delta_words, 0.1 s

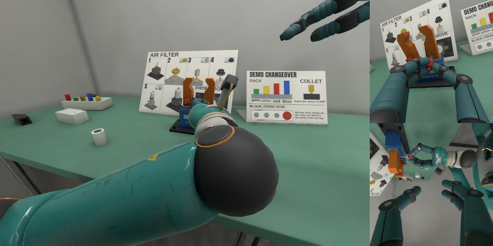R 178 -48 226, -83 55 7, -9 0 -100, 42, tips 0 -30 146, 12 29 147, -12 29 147. L 61 111 315, 10 12 99, 94 33 -13, 3, tips 0 10 144, 12 -11 146, -12 -11 146. Base. Head 30 26. Camera 216, 0 43 90, 100 0 0

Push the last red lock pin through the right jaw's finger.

R right 0 open 1t500500500i500501500m500500500 L right 2 away 9 tipaway 0 close 3t500484492i500514494m500514494 B500500500
